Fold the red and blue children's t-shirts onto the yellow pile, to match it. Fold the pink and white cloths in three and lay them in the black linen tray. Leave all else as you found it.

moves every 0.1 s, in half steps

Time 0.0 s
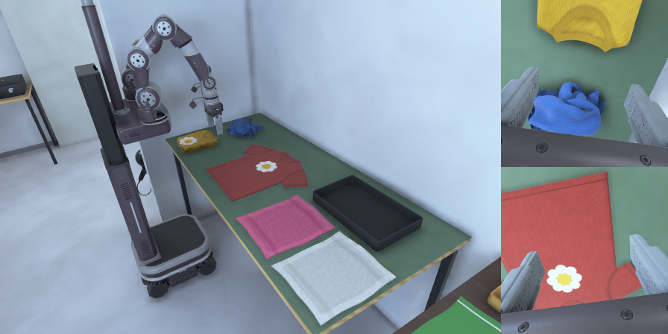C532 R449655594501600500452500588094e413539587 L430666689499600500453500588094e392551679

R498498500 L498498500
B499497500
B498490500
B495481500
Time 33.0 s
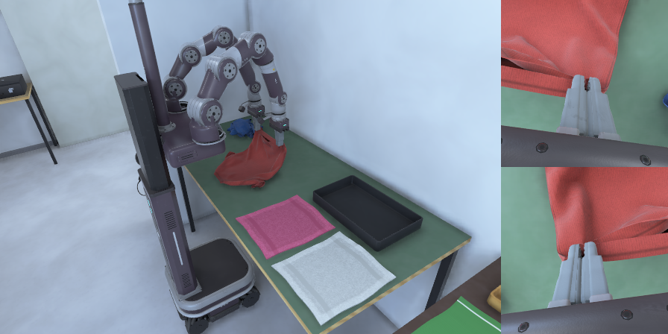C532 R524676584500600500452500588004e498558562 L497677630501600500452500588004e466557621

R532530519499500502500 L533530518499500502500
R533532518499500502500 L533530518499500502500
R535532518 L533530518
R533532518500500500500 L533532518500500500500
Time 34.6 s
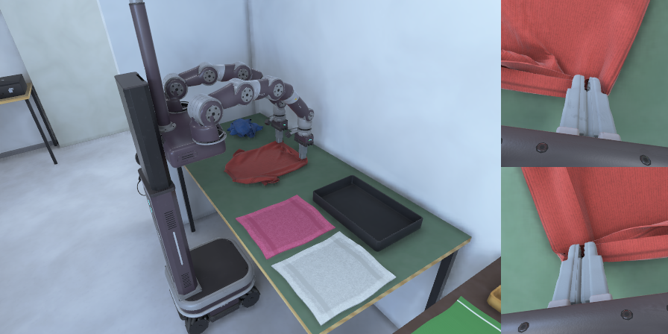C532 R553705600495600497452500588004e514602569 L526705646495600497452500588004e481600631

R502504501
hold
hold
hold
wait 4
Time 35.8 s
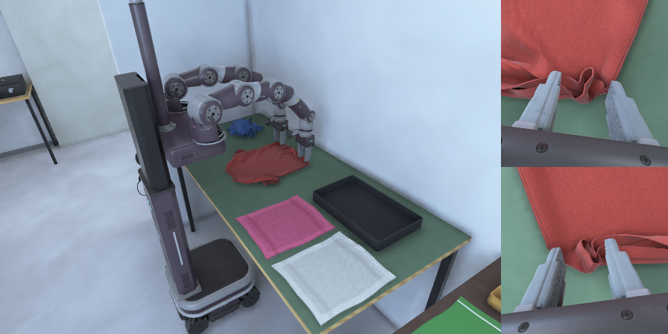C532 R555706599495600497452500588048e515604568 L526707648495600497452500588050e480602632

R520496489501500498500 L501496522501500498500
R525492494502500493500 L508492525503500495500
R524486498504500491500 L509486520504500493500
R516482500504500493500 L508482515504500493500
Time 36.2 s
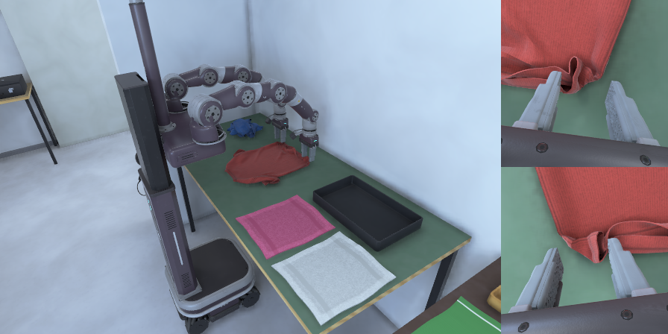C532 R560705598499600499452500588050e516604567 L528705653498600499452500588050e480602634

R508478498504500493500 L504478509504500493500
R503476497504500493500 L501476504504500493500
R502474500504500491500 L500472500506500490500
R500472498504500491500 L498470499504500491500
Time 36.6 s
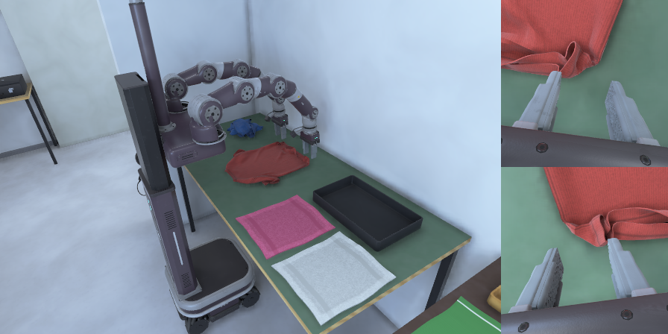C532 R562700598505600502452500588050e516597566 L529701655504600503452500588050e479595634

R498468499504500493500 L498466499504500493500
R495468497504500493500 L496466499505500495500
R495468497504500493500 L496468499502500493500
R495472497503500495500 L496472499502500493500
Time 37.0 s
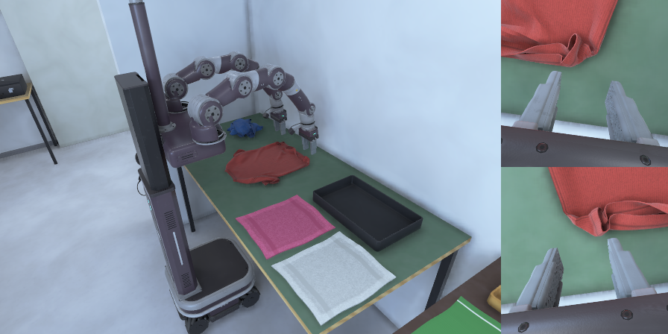C532 R561694598511599506452500588050e514588565 L529694655510599505452500588050e477587633

R498478499501500498500 L498478499
R498486499501500498500 L498484499502500500500
L498492499
hold
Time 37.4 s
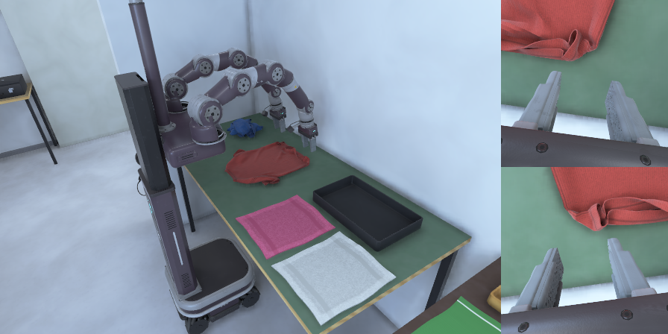C532 R561691598512599507452500588050e514585565 L529691655512599507452500588050e477583632

hold
R494498500 L495500495
R487500499499500502500 L491502490498500500500
R477502498497500505500 L485502483497500505500
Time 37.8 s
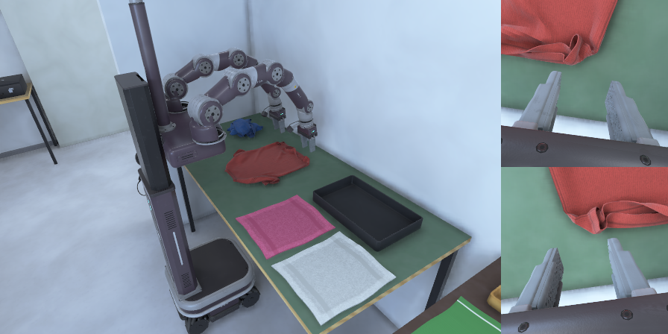C532 R560691598511599506452500588050e513585565 L527691653511599506452500588050e477583632

R468506496496500507500 L478504477496500507500
R461508493494500510500 L472508472496500507500
R455508493495500512500 L471510468494500510500
R457506494494500510500 L474508469494500510500
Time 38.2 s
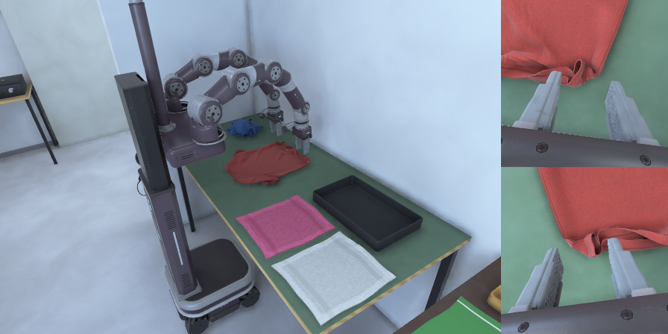C532 R551693596504600502452500588050e512584566 L522693647504600502452500588050e477582630

R464506495496500507500 L475508473496500507500
R474504496498500507500 L481504482497500505500
R485502498497500505500 L489502488497500503500
hold
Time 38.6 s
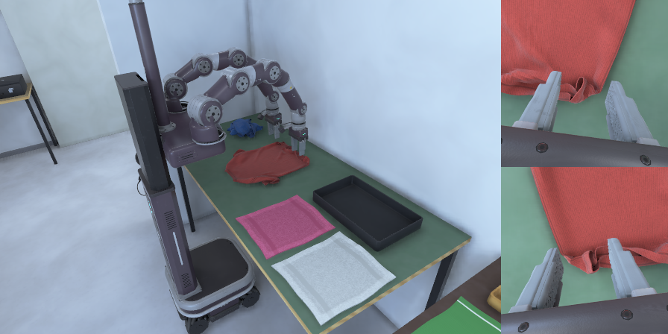C532 R546694596500600500452500588050e511584568 L519695644501600500452501588050e477582629

hold
hold
hold
R495500503502500500460 L499500494500500500460
R491504506502500500460 L499504488500500500460
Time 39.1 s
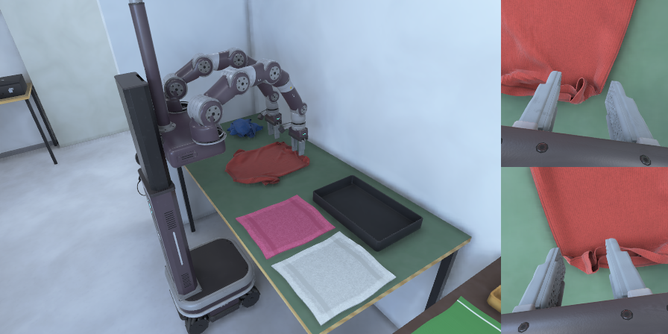C532 R546695596500600500452500588030e511584568 L519695643501600500452501588046e477582629

R486512512500500500470 L501512479500500500460
R482520519 L504518474500498502485
R482526519 L503524472
R484530517 L502530475
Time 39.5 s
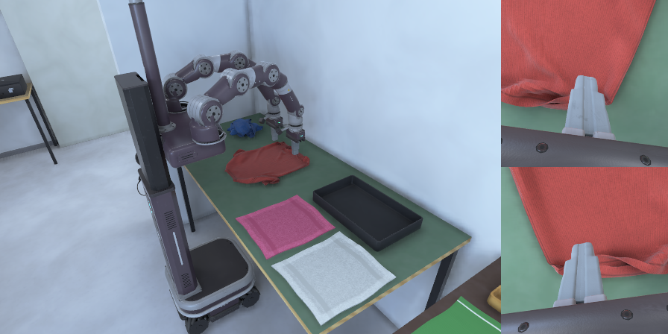C532 R543699600500600500452500588000e509588571 L520699638500600500451500587000e479586626

R488532511 L500534484
R493534504 L500534492
R498532500 L500534498
R498528499 L500530500
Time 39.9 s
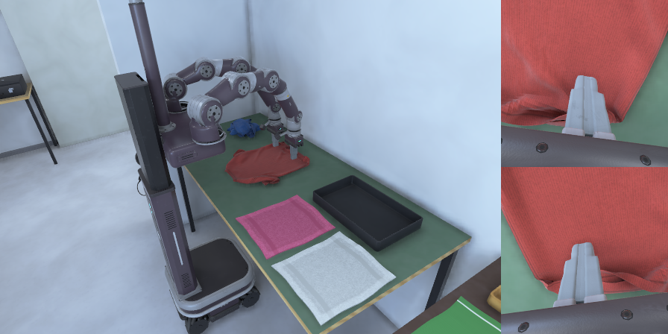C532 R542707601500600500452500588000e509595572 L520707636499600500451500587000e481593625

R498518499 L498520500
R498512499 L498512499
hold
L498500499
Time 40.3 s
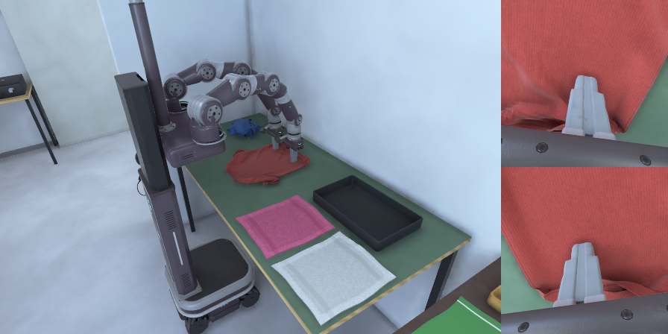C532 R542710601500600500452500588000e510598572 L520710636500600500451500587000e481596625

hold
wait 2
R498500499 L498500499
hold
R500500498 L498500499
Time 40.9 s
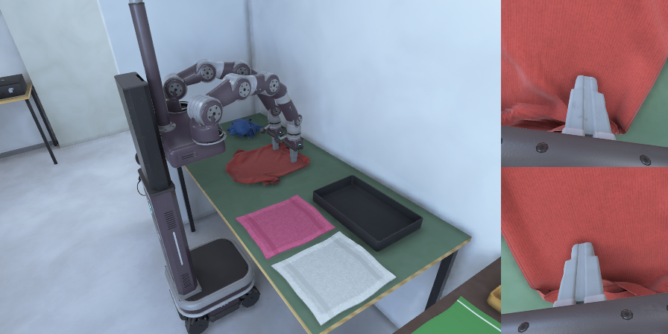C532 R542710601500600500452500588000e510598572 L520711636500600500451500587000e481596625

R500500500 L498500500
R498500500
R498500499 L500500500
R498500499 L500500498
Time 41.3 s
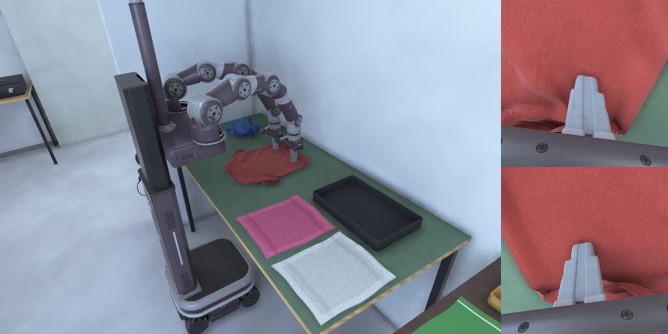C532 R542711601500600500452500588000e510598572 L520711636500600500451500587000e481597625

R498502499 L498500499
L498500499
hold
R500500500 L500500500
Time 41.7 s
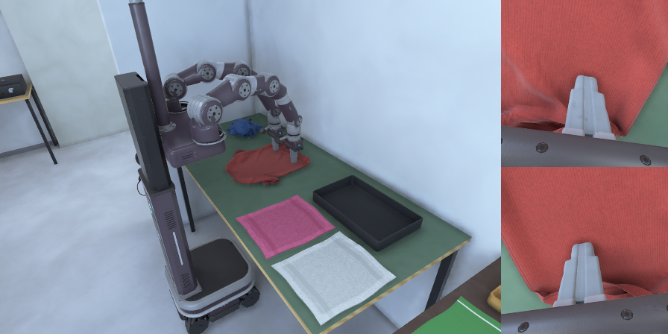C532 R542711601500600500452500588000e510599573 L520712636500600500451500587000e481597625

hold
R498500499 L498500499
hold
hold
hold
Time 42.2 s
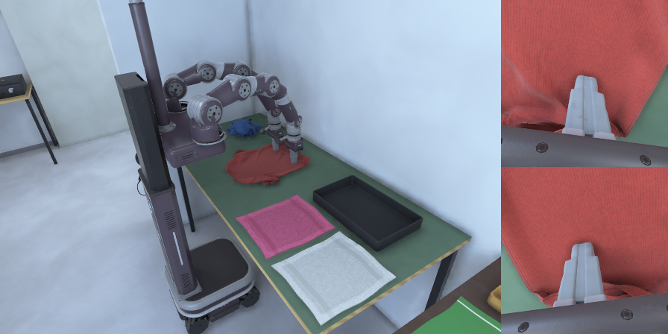C532 R542712601500600500452500588000e510599573 L520712636500600500451500587000e481597625

R502498500 L500498502
R506496499 L501496506
R512496497 L503496512502502500500
R516496498 L506496515
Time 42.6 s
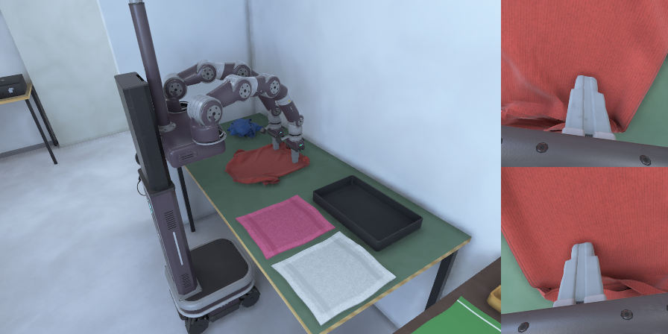C532 R544711601500600500452500588000e510600572 L521712638500600501452499588000e481598626

R518498498501500498500 L509496518
R522496497 L509496520
R524496496 L510496522
R522498497 L510498522
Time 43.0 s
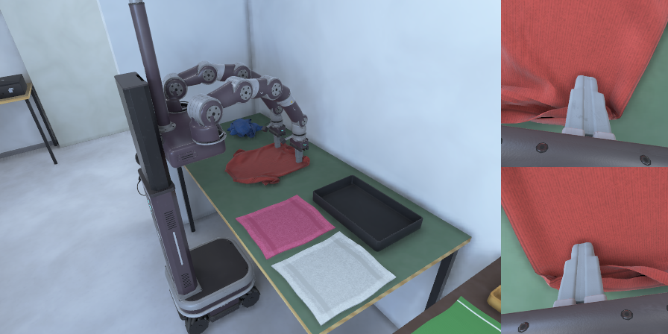C532 R549711601501600501452500588000e512602571 L523711643500600500452499588000e481600628

R522498497 L508498523
R521498495 L508498523
R521498495 L508498523
R519498495501500498500 L508498523
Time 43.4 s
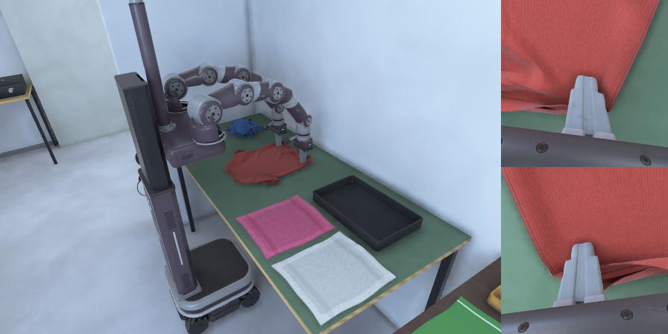C532 R554711600501600501452500588000e514605569 L526711648500600500452500588000e480603631

R520498497 L510498522
R522498497 L510498522
R521498495501500498500 L508498525501500498500
R524498496504500493500 L510496524503500495500
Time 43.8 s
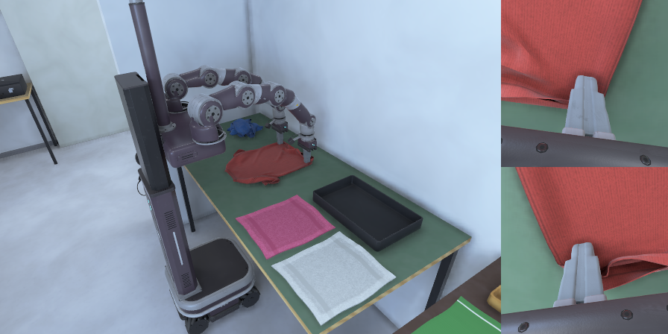C532 R559711599503600502452500588000e515608567 L528711653501600501452500588000e480607633

R526498496506500490500 L510496522506500490500
R526496496505500488500 L510496522507500488500
R526494498505500488500 L512496522507500488500
R526496498505500488500 L512496522507500488500
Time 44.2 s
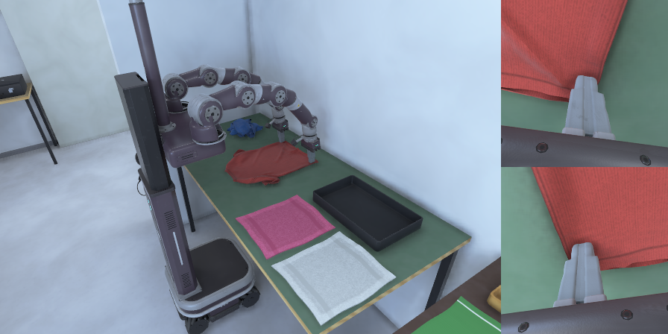C532 R566711599511599506452500588000e516607566 L531711658509599506452499588000e479606635

R528496497507500488500 L512496522507500488500
R526496498507500486500 L512496522505500488500
R526496498507500486500 L512496524505500488500
R527494499507500486500 L512496524507500488500
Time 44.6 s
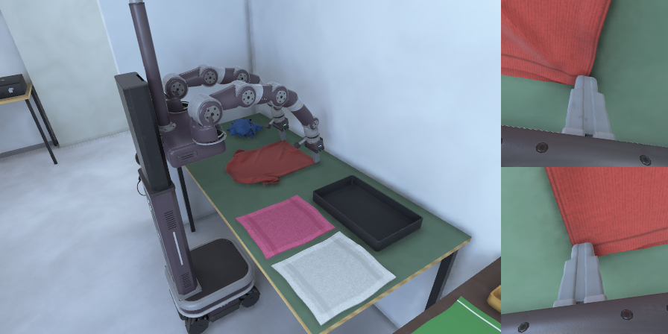C532 R572710599520597511452500588000e517607564 L534711664518598510452500588000e478606637

R527496499507500488500 L514496523507500488500
R527496499507500488500 L514494521507500488500
R525496500507500488500 L513496519505500488500
R521496501505500488500 L510496516506500490500
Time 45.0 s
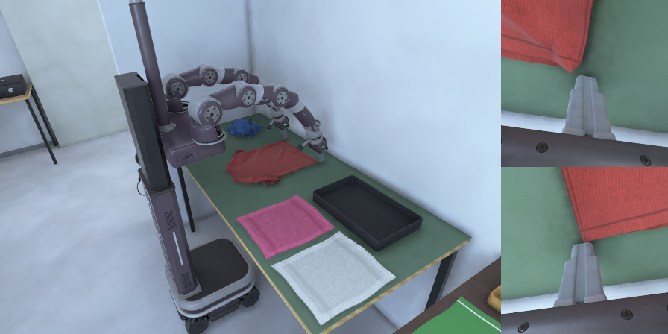C532 R578710599529594516452500588000e518608562 L538710669526596514452500588000e477607638

R512498499504500491500 L507496513504500493500
R506498499 L504498507503500495500
R502496500501500498500
hold
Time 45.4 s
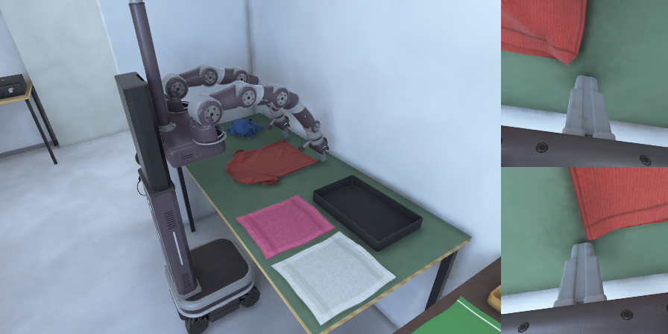C532 R580710599532593518452500588000e518608562 L539710670529594516452499588000e477607639

hold
hold
R495490497499500502500 L493488498498500500500
R490478494499500504500 L489476497499500502500
R483460490498500507500 L483460496497500505500
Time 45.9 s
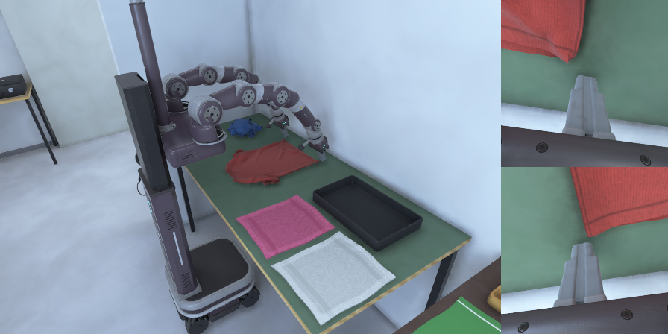C532 R579708599530594517452500588000e518606562 L538708670528595516452500588000e477604639

R475448484494500510500 L473446492496500507500
R466450480493500512500 L464446488496500507500
R461460475493500512500 L458458482494500508500
R456472472495500512500 L455472478494500508500
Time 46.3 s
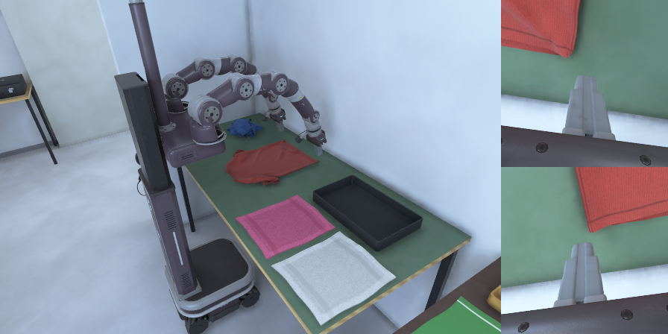C532 R573698595523596513452500588000e517593561 L531698668523596512452500588000e475591639

R454480472494500510500 L453480477496500509500
R451486471496500507500 L450484475496500509500
R447488468496500507500 L448488472496500507500
R444488465496500507500 L445488470496500507500
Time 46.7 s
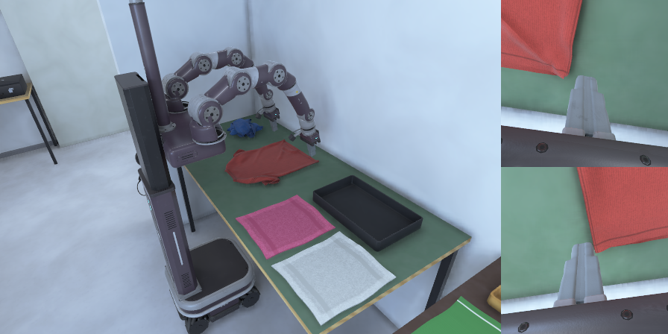C532 R562695588518598510452500588000e515584560 L520695662518598509452500588000e473582638

R442488465496500507500 L441488470496500507500
R439488464496500507500 L438490468498500507500
R437490462496500507500 L436492467498500507500
R433490461496500507500 L433492463496500507500
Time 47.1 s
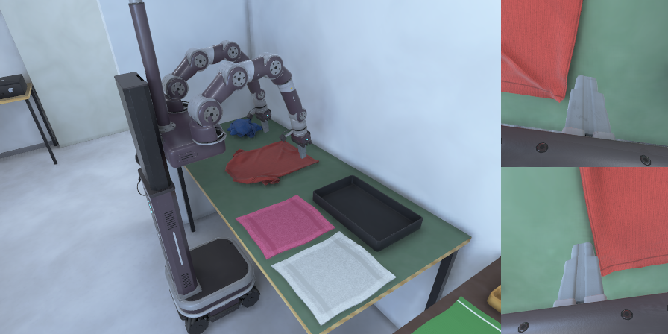C532 R550693581513599507452500588000e512576558 L507693656513599507452500588000e469574636

R430492460496500507500 L431492462496500507500
R428492458496500507500 L426494461496500507500
R425494457496500507500 L423494457496500507500
R421494456496500509500 L419496456496500507500
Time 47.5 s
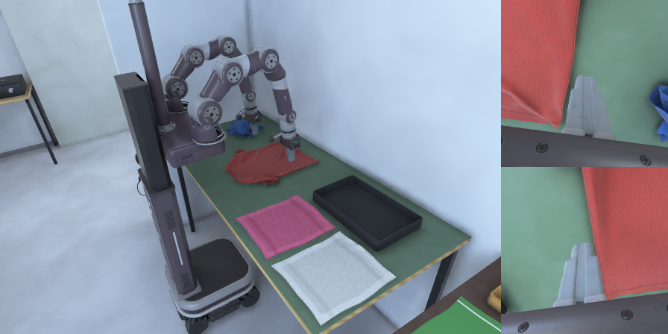C532 R534691572508600504452500588000e508569556 L491691647508600504452500588000e465568634

R418496453496500509500 L417496455496500507500
R413496450496500507500 L414496454496500507500
R413496450496500507500 L412498452496500507500
R418496455 L417498455496500507500
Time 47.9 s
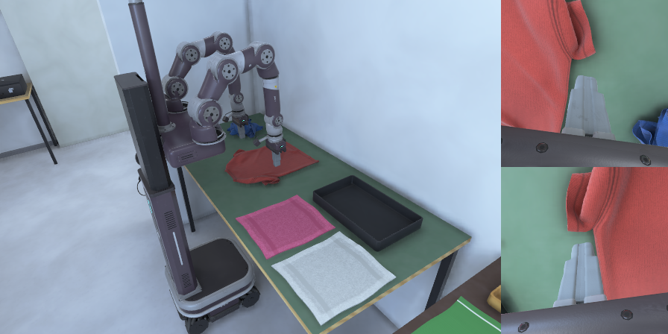C532 R516691561503600502452500588000e504565553 L473691637503600502452500588000e462564632

R428498460497500505500 L428498460
R449498470497500505500 L447500470497500505500
R468498481 L467500482
R485500491 L485500491
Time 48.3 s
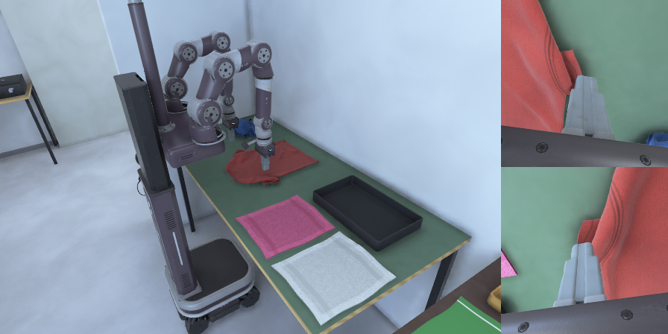C532 R504690554501600500452500588000e502564552 L461690631500600500452500588000e460563630

R495500497
hold
hold
R498502500 L498502499
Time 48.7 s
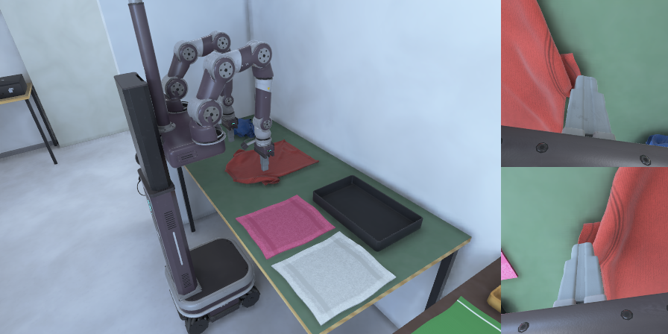C532 R504691554500600500452500588000e502564552 L461691630500600500452500588000e460563630

R498508500 L500508498
R500518498 L502516500
R502526500 L503524497
R502532500 L503532495
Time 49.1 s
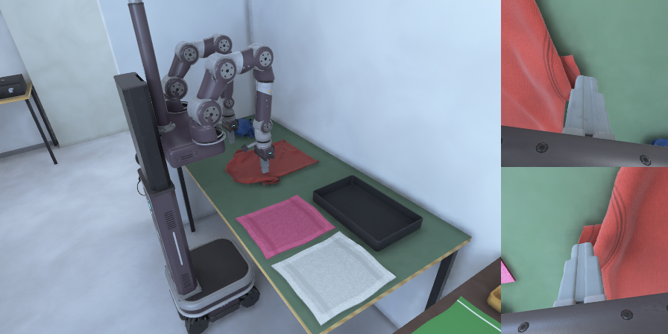C532 R504695554500600500452500588000e504568553 L461694630500600500452500588000e462567631

R502536500500500500500 L505536495
R502536500 L503536495
R500536500500500500500 L503536495
R498536499 L502536493
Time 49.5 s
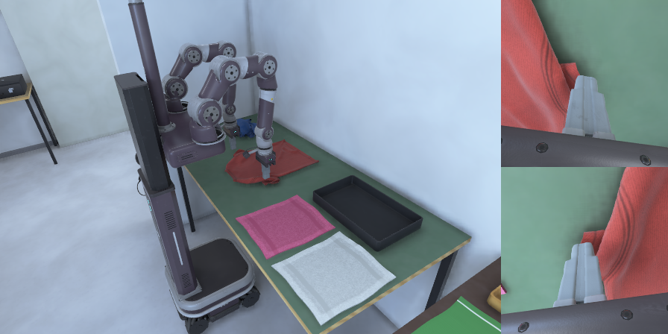C532 R505703554500600500452500588000e507576555 L462703629500600500452500588000e466575631

R498534499 L502536493
R498528500500500500500 L502532493
R497524503 L500526494
R497516503 L499518496
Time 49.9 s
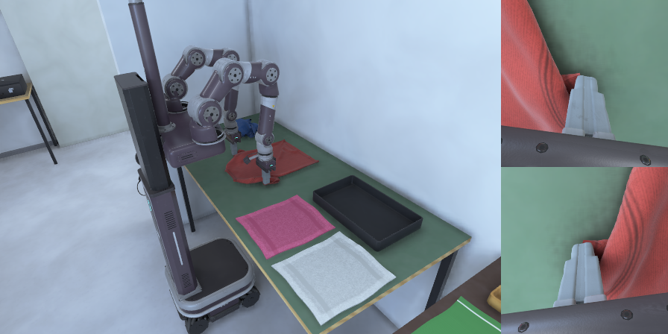C532 R504710554499600500452500588000e509583557 L463710628500600500452500588000e469583630

R498508500 L500510498
R498504500 L500504498
hold
hold
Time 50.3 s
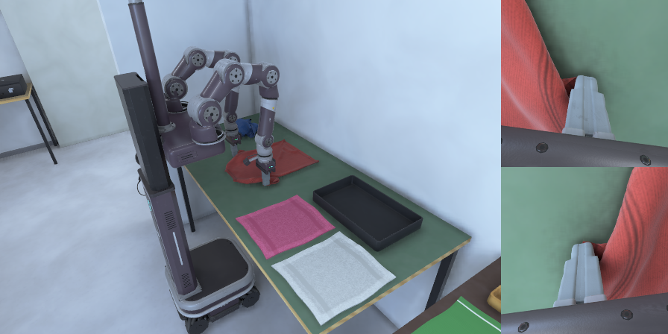C532 R504712555500600500452500588000e509585557 L463712628500600500452500588000e469585630

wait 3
L498500500
R500500498 L498502499
hold
R498502500 L500500500
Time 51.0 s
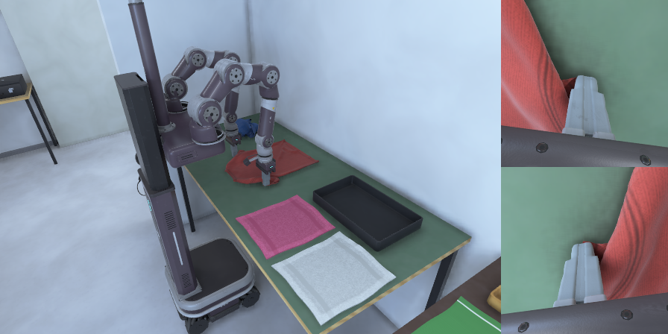C532 R504712555499600500452500588000e509585557 L463712627500600500452500588000e469585630

R498502500 L500500500
L498502500
hold
R498502500 L498500499
hold
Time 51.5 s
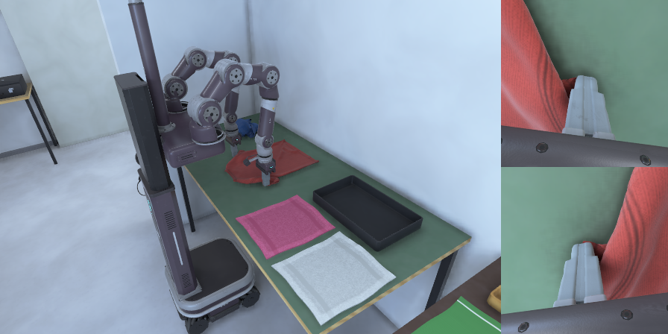C532 R504712555500600500452500588000e509585557 L463712628500600500452500588000e469586630

L498502499
R500500498
hold
hold
L498500500
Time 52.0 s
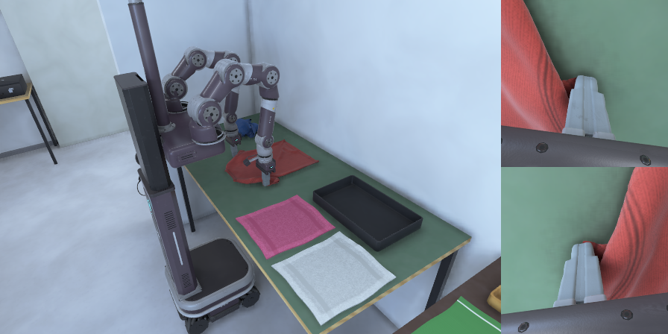C532 R504712555500600500452500588000e509585557 L463713628500600500452500588000e470586630

R504500491 L494500508
R508500482 L488500517
R509502477 L485500522
R509500477 L483502523
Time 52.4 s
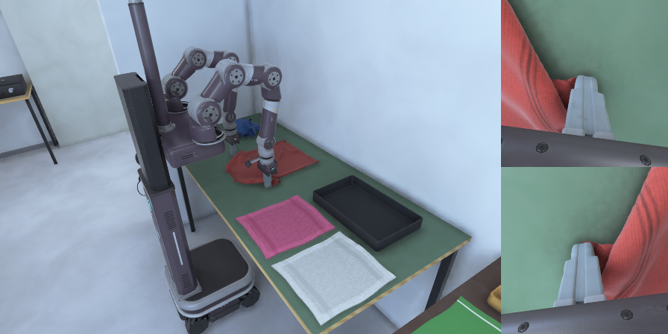C532 R506712551499600500452500588000e511585554 L461713631500600500452501588000e468586634

R509500477 L485500522
R509502477 L485500522
R509500479 L485502522
R509500479 L485500520
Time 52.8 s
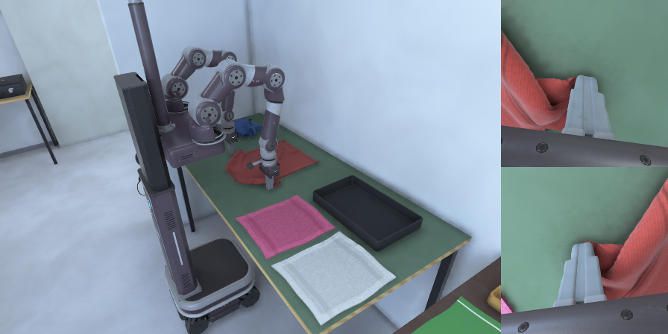C532 R508712546499600500452500588000e513585549 L458713636500600499452501588000e465586640

R509502477 L485500520
R509502477 L485500522
R511500477 L485500522
R511500477 L485500522
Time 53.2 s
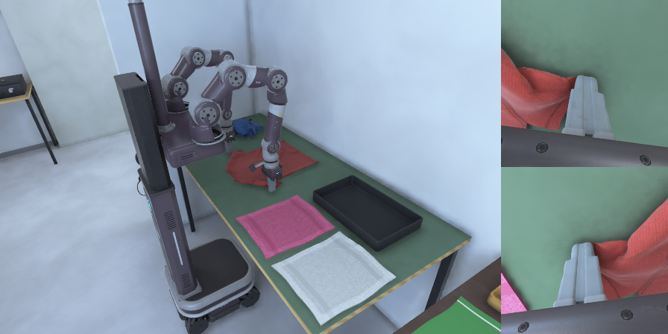C532 R511712542499600500452500588000e515585543 L455713641500600499452501588000e461586645

R509502477 L485500522
R509500479 L487500522
R509500479 L485500520
R509500479 L485500520
